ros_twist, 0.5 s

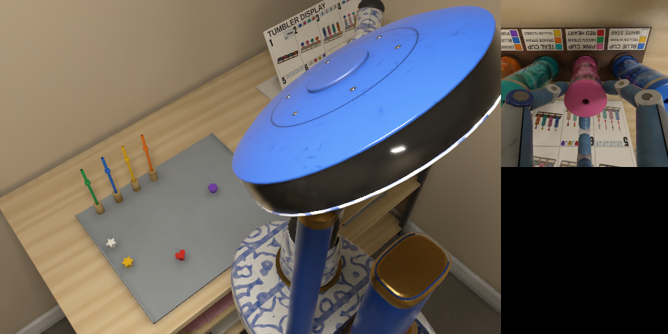R 402 -529 1026, 1 0 -100, 51 86 0, 55, tips 0 -34 146, 32 19 146, -31 18 146. Base. Camera -295 452 2084, 48 -38 -79, -64 -77 -2

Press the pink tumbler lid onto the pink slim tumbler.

twist: {linear: {x: 0.000, y: 0.000, z: 0.031}, angular: {x: 0.00, y: 0.00, z: 0.00}}
gripper: {position: 0.070}
thumb: {thumb_x: 0.000, thumb_y: -0.017, thumb_z: 0.002}
index: {index_x: 0.013, index_y: 0.008, index_z: 0.003}
middle: {middle_x: -0.013, middle_y: 0.008, middle_z: 0.001}
cmd_vel: {linear: {x: 0.000, y: 0.000}, angular: {z: 0.000}}
